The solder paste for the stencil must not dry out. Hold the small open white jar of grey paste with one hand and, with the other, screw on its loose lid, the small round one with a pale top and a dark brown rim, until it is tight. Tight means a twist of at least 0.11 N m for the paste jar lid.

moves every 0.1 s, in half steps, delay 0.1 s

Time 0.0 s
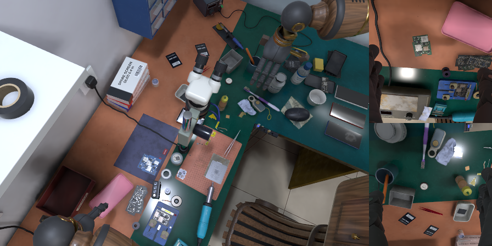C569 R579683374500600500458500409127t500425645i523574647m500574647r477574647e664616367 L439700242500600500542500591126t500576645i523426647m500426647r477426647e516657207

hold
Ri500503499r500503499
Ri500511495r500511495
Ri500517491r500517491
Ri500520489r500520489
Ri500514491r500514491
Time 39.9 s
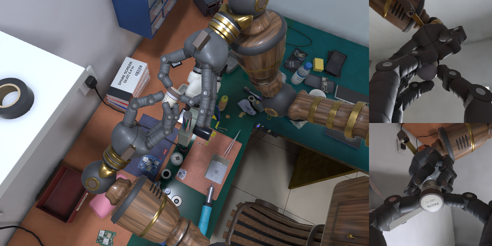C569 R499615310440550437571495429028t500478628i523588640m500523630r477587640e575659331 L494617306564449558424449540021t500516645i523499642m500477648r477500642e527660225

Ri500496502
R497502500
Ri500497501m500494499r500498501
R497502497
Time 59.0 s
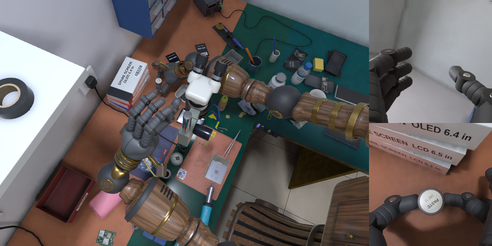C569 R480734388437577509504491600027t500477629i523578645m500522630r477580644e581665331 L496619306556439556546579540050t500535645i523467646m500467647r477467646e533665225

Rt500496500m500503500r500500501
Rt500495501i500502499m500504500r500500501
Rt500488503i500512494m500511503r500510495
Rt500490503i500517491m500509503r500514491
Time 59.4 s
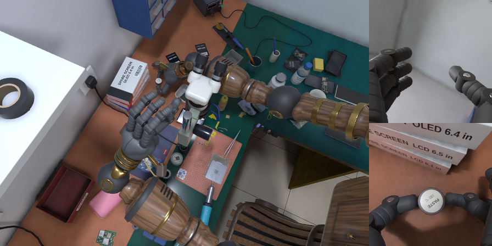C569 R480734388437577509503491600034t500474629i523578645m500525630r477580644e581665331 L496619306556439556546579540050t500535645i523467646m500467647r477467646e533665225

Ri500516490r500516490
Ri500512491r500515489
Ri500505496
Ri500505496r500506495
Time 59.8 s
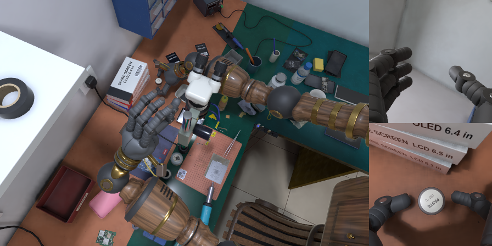C569 R480735388437577509503492600052t500465631i523594636m500534633r477598633e581665331 L496619306556439556546579540050t500535645i523467646m500467647r477467646e533665225

hold
Rr500502499
Ri500504497
R503496500i500504496
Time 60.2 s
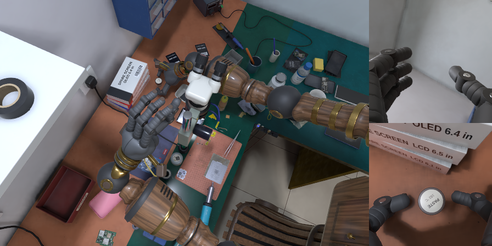C569 R480735388437577509503492600052t500464632i523598634m500534633r477602629e581665332 L496619306556439556546579540050t500535645i523467646m500467647r477467646e533665225

R508490499
R515484497i500503497
R521478497
R525470498
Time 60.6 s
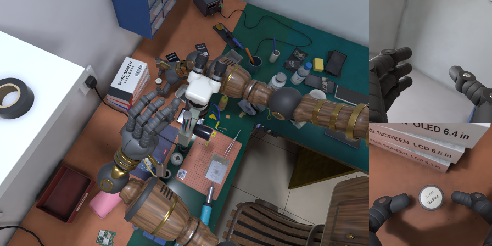C569 R482732387437577509504491600052t500464632i523601630m500534633r477603629e586669331 L496619306556439556546579540050t500535645i523467646m500467647r477467646e533665225

R528464497i500501499
R531460494
R531462494
R524470496
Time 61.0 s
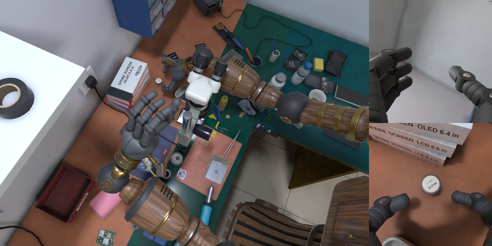C569 R488724387437577509504491600052t500464632i523602629m500534633r477602629e596675331 L496619306556439556546579540050t500535645i523467646m500467647r477467646e533665225

R515480497
R508490499
R503496500
hold
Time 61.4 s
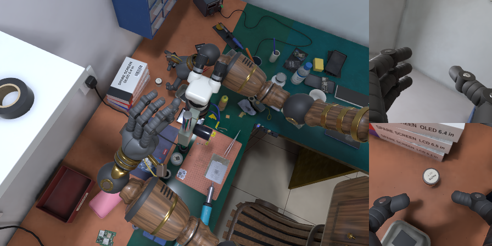C569 R491721386437577509504491600052t500464632i523602629m500534633r477602629e598676331 L496619306556439556546579540050t500535645i523467646m500467647r477467646e533665225

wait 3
R499500502
hold
hold
R500498500
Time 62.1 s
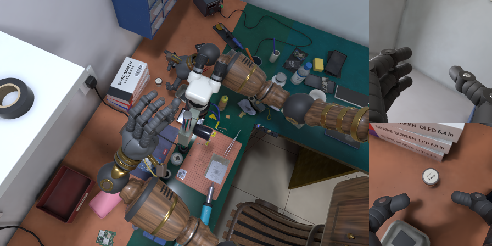C569 R491721386437577509503491600052t500464632i523602629m500534633r477602629e598676332 L496619306556439556546579540050t500535645i523467646m500467647r477467646e533665225

hold
hold
hold
hold
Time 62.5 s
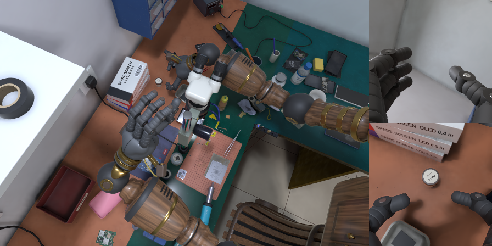C569 R491721386437577509503491600052t500464632i523602629m500534633r477603629e598676332 L496619306556439556546579540050t500535645i523467646m500467647r477467646e533665225

hold
hold
hold
hold
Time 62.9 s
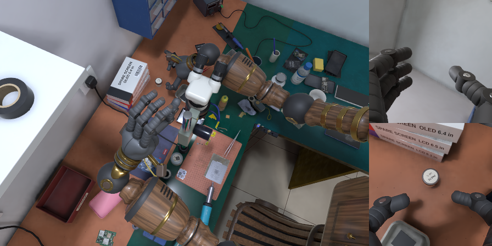C569 R491721386437577509503491600052t500464632i523602629m500534633r477603629e598676332 L496619306556439556546579540050t500535645i523467646m500467647r477467646e533665225

done
